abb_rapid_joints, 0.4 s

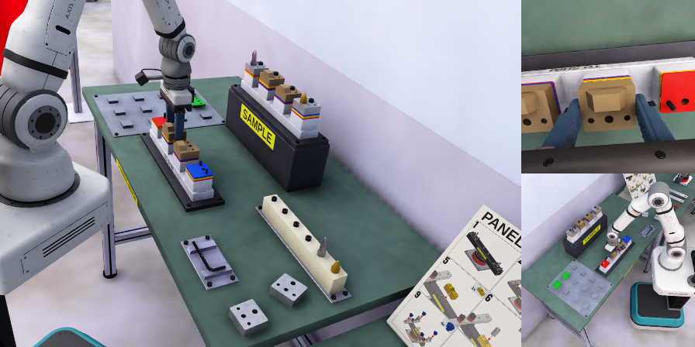R joints 7 22 129 0 29 26, 452 -47 92, 0 0 -100, 55 84 0, 55. Torso joints 556. Base. Camera -458 -724 691, 77 35 -53, 48 -87 13
MoveAbsJ [6.8,21.5,129.4,-0.1,29.2,26.4], vmax, fine, tool0;
g_MoveTo 55.3;
Set_torso [556.3];
Set_base [0.0,0.0,0.0];

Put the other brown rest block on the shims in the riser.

MoveAbsJ [6.8,21.7,129.4,-0.1,29.0,26.4], vmax, fine, tool0;
g_MoveTo 70.3;
Set_base [-0.1,0.0,0.0];
